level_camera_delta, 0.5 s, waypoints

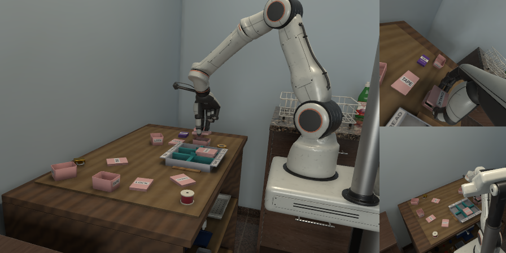R 72 366 1381, 1 99 -11, 32 10 94, 55, tips 21 27 177, 34 103 179, 9 103 177, -14 61 79, -31 59 72. Base. Camera 459, 1 25 97, 100 -4 0

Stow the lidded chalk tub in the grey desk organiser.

R500523499501500500485t500510499i499495499m500495499r499500500l501499501
